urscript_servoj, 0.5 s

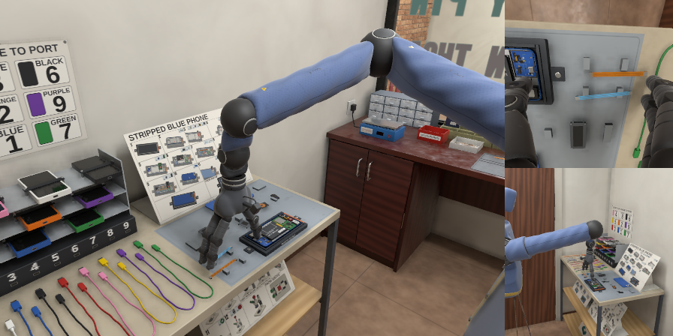R joints 108 13 -108 101 -70 14 83, 715 94 42, 0 4 -100, -9 100 5, 152, tips 0 -92 176, 15 90 178, -15 91 178. Torso joints 570. Base. Camera 84 557 636, 69 -58 -42, -65 -76 -1
servoj([1.8808, 0.2192, -1.8905, 1.7613, -1.2242, 0.2510, 1.4552])
rq_move(0)
set_thumb([0.000, -0.092, 0.176])
set_index([0.015, 0.090, 0.178])
set_middle([-0.015, 0.091, 0.178])
set_torso([0.570])
set_base([0.000, 0.000, 0.0000])

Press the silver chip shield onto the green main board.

servoj([1.8943, 0.2267, -1.8754, 1.7646, -1.2328, 0.2677, 1.4551])
rq_move(1)
set_thumb([0.000, -0.092, 0.177])
set_middle([-0.015, 0.090, 0.178])
set_base([0.000, 0.000, 0.0002])
